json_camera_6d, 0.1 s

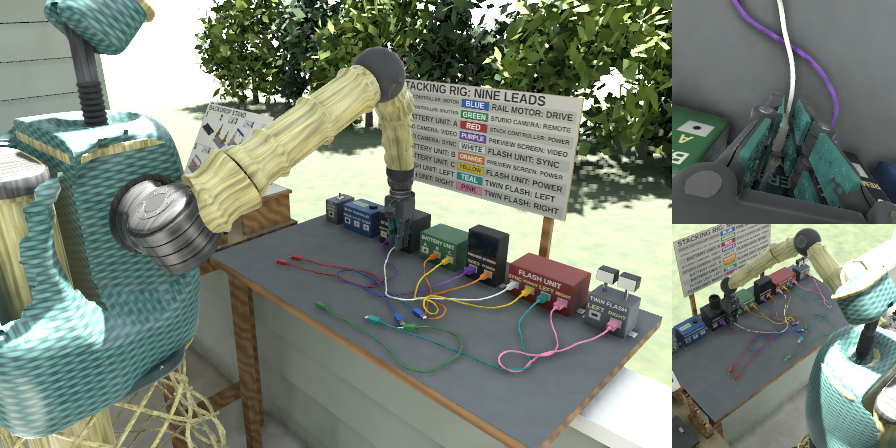R 193 55 1662, 1 93 37, -68 -26 68, 12. Base. Camera 739, -2 -92 -38
{"arm": {"position": [0.193, 0.055, 1.662], "rotation": [-0.733, 0.262, -0.628, -0.680, -0.263, 0.684], "gripper": 0.012}, "base": [0.000, 0.000, 0.000]}

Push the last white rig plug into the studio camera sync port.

{"arm": {"position": [0.194, 0.055, 1.663], "rotation": [-0.732, 0.275, -0.623, -0.680, -0.264, 0.684], "gripper": 0.000}, "base": [0.000, 0.000, 0.000]}
